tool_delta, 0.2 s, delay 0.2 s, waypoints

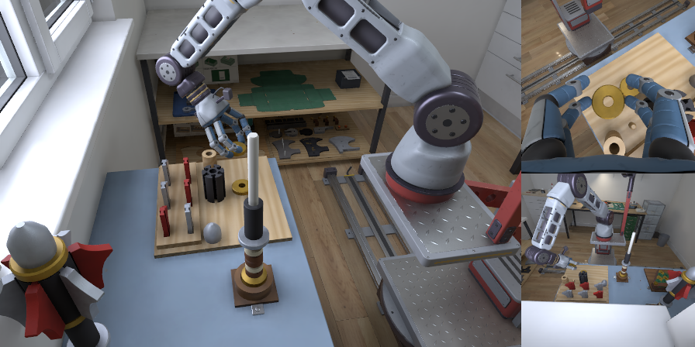R -54 570 827, 62 74 -26, -40 0 -92, 51, tips 18 -34 147, 18 33 147, -18 34 147, -18 -34 146. Base. Camera 686, 0 63 78, 100 -1 0

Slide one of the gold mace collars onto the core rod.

R578551463483500519501i500501500m500498500r500503500 B500500500
